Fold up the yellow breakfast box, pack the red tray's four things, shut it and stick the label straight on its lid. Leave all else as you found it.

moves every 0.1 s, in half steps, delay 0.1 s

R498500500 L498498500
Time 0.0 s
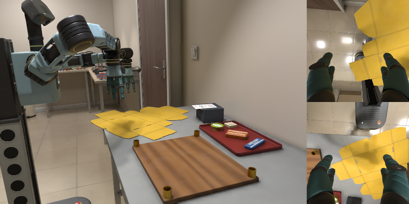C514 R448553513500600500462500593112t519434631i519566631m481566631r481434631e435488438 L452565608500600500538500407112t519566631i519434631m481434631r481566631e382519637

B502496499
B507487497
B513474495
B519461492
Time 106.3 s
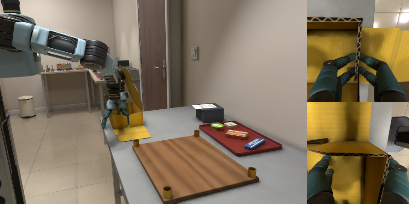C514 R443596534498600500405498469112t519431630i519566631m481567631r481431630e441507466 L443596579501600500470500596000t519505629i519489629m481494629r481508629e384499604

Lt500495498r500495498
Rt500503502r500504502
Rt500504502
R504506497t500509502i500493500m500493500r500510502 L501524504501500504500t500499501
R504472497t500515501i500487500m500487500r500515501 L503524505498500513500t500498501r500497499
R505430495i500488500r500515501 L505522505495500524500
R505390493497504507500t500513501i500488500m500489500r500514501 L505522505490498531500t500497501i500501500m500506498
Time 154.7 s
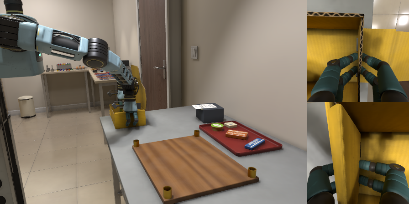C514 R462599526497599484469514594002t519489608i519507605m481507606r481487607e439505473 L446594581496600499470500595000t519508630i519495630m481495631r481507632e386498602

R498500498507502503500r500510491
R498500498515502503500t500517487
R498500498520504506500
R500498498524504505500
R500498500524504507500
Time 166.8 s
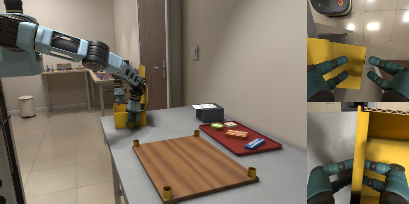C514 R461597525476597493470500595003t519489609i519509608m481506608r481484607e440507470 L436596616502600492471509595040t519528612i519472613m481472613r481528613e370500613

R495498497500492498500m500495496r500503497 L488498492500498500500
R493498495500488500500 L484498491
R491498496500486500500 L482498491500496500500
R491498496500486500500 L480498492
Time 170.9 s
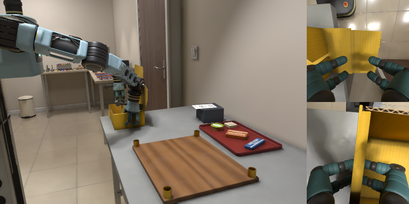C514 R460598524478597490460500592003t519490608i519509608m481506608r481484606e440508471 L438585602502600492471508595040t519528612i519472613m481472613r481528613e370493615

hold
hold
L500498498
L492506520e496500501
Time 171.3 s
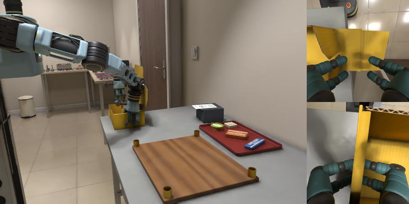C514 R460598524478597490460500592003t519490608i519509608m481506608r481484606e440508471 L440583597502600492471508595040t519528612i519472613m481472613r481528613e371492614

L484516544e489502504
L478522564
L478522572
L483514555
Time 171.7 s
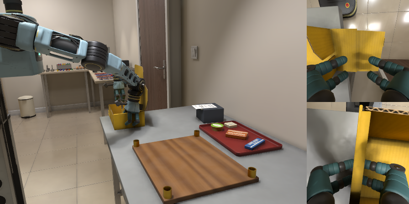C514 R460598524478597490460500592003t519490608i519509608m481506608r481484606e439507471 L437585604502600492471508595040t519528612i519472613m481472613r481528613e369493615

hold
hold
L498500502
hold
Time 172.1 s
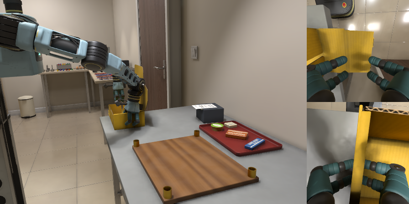C514 R460598524478597490460500592003t519490608i519509608m481505608r481484606e439507471 L436586609502600492471508595040t519528612i519472613m481472613r481528613e368493616

hold
L494528520480500494500t500498498i500502498m500502498r500498498
L486558540461500490500t500497499i500504499m500504499r500496499
L483580548444500485500t500498498i500502498m500502498r500498498
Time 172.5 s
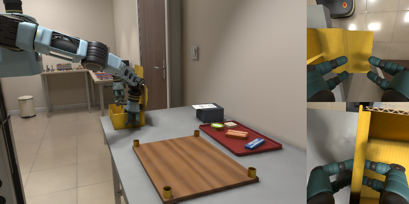C514 R460598524478597490460500592003t519490608i519509608m481506608r481484606e439507471 L435589611504599485471516595037t519527611i519473612m481473612r481527612e367496616

L488584539439500480500t500497499i500504498m500504498r500496498
L496570509447498480500t500500499i500500499m500500499r500500499
Rt500508494i500493497m500497498r500504497 L502552481460498484500t500497498i500504498m500504498r500496498
L509530455t500501500i500499500m500499500r500502500
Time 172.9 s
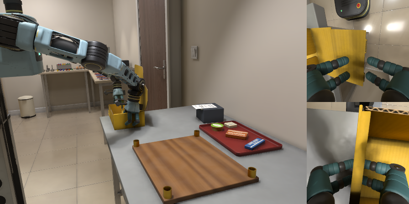C514 R460598524478597490460500592003t519490608i519509608m481505608r481484606e439507471 L434601615512589457474545585033t519525610i519476610m481476610r481524610e369510610

L514512446489500494500
L513502454
hold
L507498474
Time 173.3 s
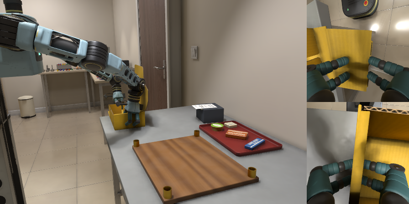C514 R460598524478597490460500592003t519489608i519509608m481505607r481484606e439507470 L436602610514587452475550583035t519528612i519476609m481476609r481528612e369512609

R495506503t500508495i500492494m500494494r500501501 Lt500498498i500498501m500497501r500498498
Lt500498499i500502499m500502499r500496499
Lt500495498i500506498m500506498r500492497
Lt500492496i500510496m500510496r500487494
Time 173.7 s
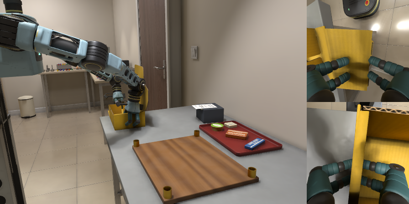C514 R460598524478597490460500591003t519488609i519508607m481504606r481483608e439507470 L436602609515586452475550583035t519528613i519477608m481478608r481529613e369513609

Rm500496496r500503499 Lt500489494i500511495m500510495r500484492
Li500506498m500506498
Lt500494496i500501502m500501502r500490494
Lt500496498i500501505m500502505
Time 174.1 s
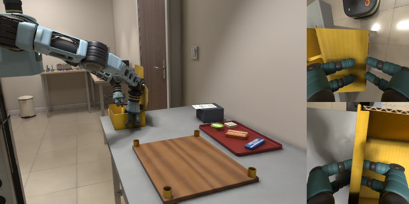C514 R460598524478597490460500591003t519488608i519508607m481504606r481483608e439507471 L436602608515586452475550583017t519520608i519487603m481487603r481520609e369513609

Li500502503m500502503r500497498
Lt500499499i500500503m500500503r500498498
Lt500499500i500499503m500499503r500499499
L501498494i500498502m500498502
Ri500493496m500496497r500504498 L498496500t500499500i500499501m500499501r500499500
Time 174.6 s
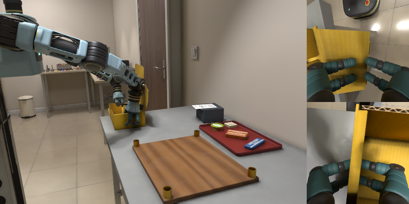C514 R460598524478597490460500591003t519488608i519508607m481504606r481483608e439508471 L436602608515586452475550583016t519522609i519489605m481489605r481522609e369513609

L496494511t500500499i500499500m500499500r500501500
L493492518t500502500i500497500m500497500r500503500
L493492524t500503501i500495500m500495500r500504501
L491492526t500514510i500482510m500481510r500515509
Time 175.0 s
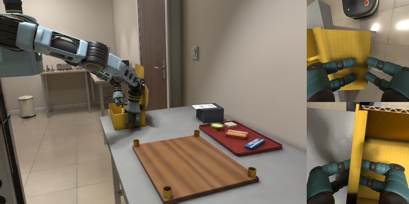C514 R460598524477597490460500591003t519488608i519508607m481504606r481483607e439508471 L436602610514587452475550583022t519524609i519486605m481487605r481524610e369513609

L491492526t500519515i500480512m500480512r500518513
L492496520498500500500t500513510i500481511m500481511r500511507
Ri500493496m500497498r500504497 L493502514498500498500t500502501m500489506r500503502
Li500494503m500494503
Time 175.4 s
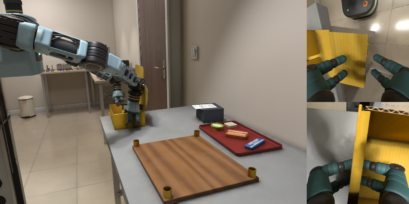C514 R460598524478597490460500591003t519489608i519508607m481504606r481483607e439508471 L434601614514586451475551583057t519540622i519466618m481466618r481538620e370513608

Lt500497497
hold
L498500498
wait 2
L501500496499500496500t500503504i500495506m500495506r500504506
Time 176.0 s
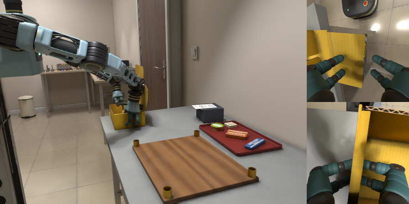C514 R460598524477597490460500591003t519489608i519508607m481504606r481483607e439508471 L434602615515586451476551582057t519537619i519464619m481464619r481537619e370514608

L505502493498502490500t500507512i500493512m500493512r500507512
L508504488495502485500i500491511m500491511r500508511e494506501
L509504482492504481500t500506507
L511498475490502482500
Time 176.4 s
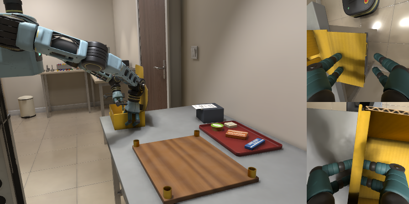C514 R460598524478597490460500591003t519489608i519508607m481504606r481483607e439508471 L435603614520584449480554581073t519544630i519455630m481455630r481545630e369515608

L512492467487502488500
L511488463486502493500
Ri500493497m500497499r500505497 L509488463487502497500
L505490473
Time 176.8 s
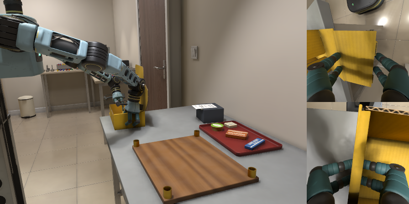C514 R460598524478597490460500591003t519489608i519508607m481504607r481483607e439508471 L437601609524579443484561578076t519546631i519454631m481454631r481546631e368516608

hold
hold
L501498494498500500500
Lr500497500
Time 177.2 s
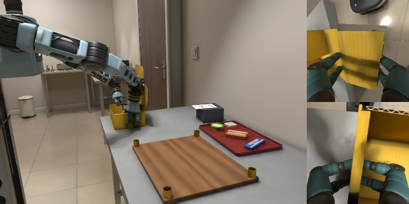C514 R460598524478597490460500591003t519489608i519508607m481504607r481483607e439508471 L438601607524578442484562577076t519546631i519454631m481454631r481548631e368516609

Lt500499500
Lr500496501
Li500505496m500505496r500498501
L499500496502500500500i500505495m500505495
L499500496504500501500i500507491m500506491r500499500
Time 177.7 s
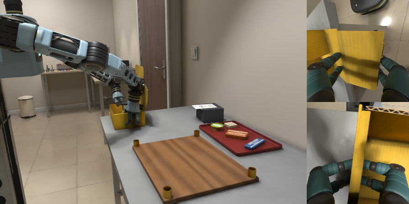C514 R460598524478597490460500591003t519489608i519508607m481504607r481483607e439508471 L438601607523578441484563576074t519546631i519456630m481456630r481549631e368516608

Rr500506496 L499502496i500500501m500505491r500499500
L500504498507500503500m500505492
L500504498507500503500m500506493
L502504498507500503500m500507494
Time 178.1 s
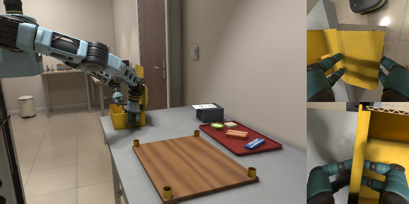C514 R460598524478597490460500592003t519489608i519509607m481504607r481483607e439508471 L438601607523579443483561578073t519546631i519457628m481463620r481549631e368515609

L502504498507498503500m500507494
L502504498507500503500m500506495
L502504500507500503500m500505496
L502504500507500505500m500503496
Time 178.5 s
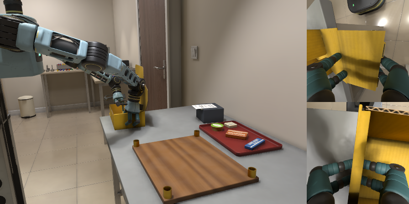C514 R460598524478597490460500592003t519489608i519509607m481504607r481483607e439508471 L438602607522581446482558580074t519546631i519456629m481471613r481549631e368515609

L500502500507498505500m500503497
L500498502509498504500
L498496502509498504500m500503498
L499496504509500504500m500504499
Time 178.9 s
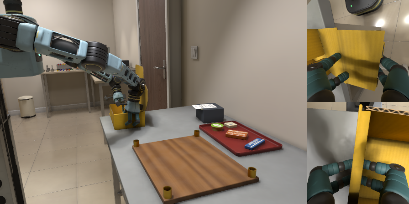C514 R460598524478597490460500592003t519489608i519509607m481504607r481483607e439508471 L438602608520583449481555581075t519546631i519455629m481474610r481548631e369514609

L497494505509500504500m500504499
L499494504509500504500m500505500
L499494504509500506500i500503500m500505500
L499494504509500506500m500505500
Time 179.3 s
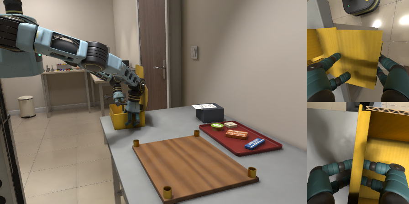C514 R460598524477597490460500592003t519489608i519509607m481504607r481483607e439508471 L438602609518586452479551584075t519546631i519454629m481479609r481548631e368512610

L497492505509500506500m500505500
Rr500506495 L497492505509500504500m500505500
L497490505509498506500m500505500
L497490505512498508500m500505500
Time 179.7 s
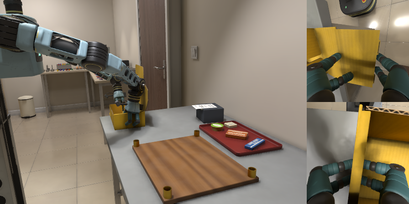C514 R460598524478597490460500592003t519489608i519509607m481504607r481483607e439508471 L438601610516589456478546586073t519546631i519456629m481485609r481548631e368510611

L497488507514500509500m500505500e513478503
L499488504514500509500m500505500
L500486500514500509500m500505500
L501482494514500507500m500505500
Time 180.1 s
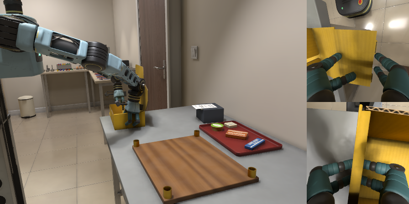C514 R460598524477597490460500592003t519489608i519509607m481504607r481483607e439508471 L437600611512592463475539589073t519546631i519456629m481490609r481548631e369507612

L500478490513500505500t500499500i500501500m500503500r500499500
L502478487513500503500t500493500i500510499m500503497r500489500
L502478487513500503500t500497497i500504493m500502500r500495499
L502478487511500504500t500497495i500504491r500495494
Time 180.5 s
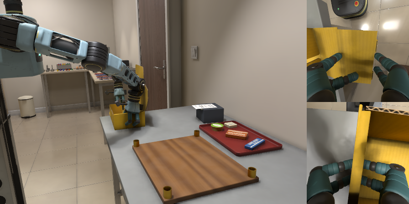C514 R460598524477597490460500592003t519489608i519509607m481504607r481483607e439508471 L437597610509595470474532591067t519543631i519461629m481494608r481544631e369503613

Lt500501500i500501491r500501500
L500490490504500501500i500504492
L501494494i500506494
Li500507494
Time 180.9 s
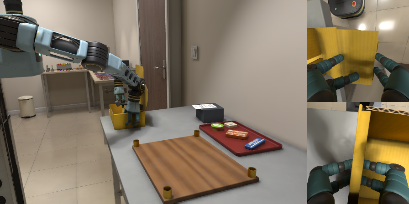C514 R460598524477597490460500592003t519489608i519509607m481504607r481483607e439508471 L438595609508596474474528592065t519546630i519465618m481495609r481546630e369501614

Li500506495
Li500505495
L499502496498500498500t500495495i500494506m500481511r500494495
L495512505483502489500t500499501i500483518m500460522r500498500
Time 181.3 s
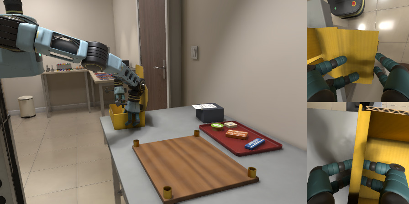C514 R460598524477597490460500592003t519489608i519509607m481504607r481483607e439508471 L438594609508596474474527593058t519546630i519472613m481495609r481546630e368501614

L491526514469502478500
L489536517457502470500
L490538512453502471500m500487503r500499502
L496528493456502476500r500500501
